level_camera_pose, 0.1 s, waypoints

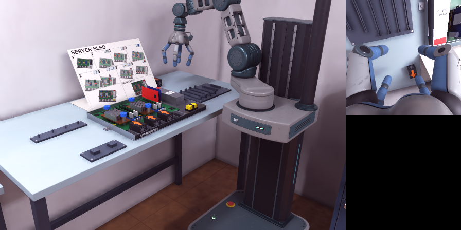R 20 431 1736, -8 99 -10, -98 -7 17, 100, tips 0 -60 157, 59 0 157, 0 60 157, -59 0 157. Base. Camera 584, 0 39 92, 100 0 0
R505608684492599490402493517100t500500500i500500500m500500500r500500500 B500500500

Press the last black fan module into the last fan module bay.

R498608691491599490401492511100t500499500i501500500
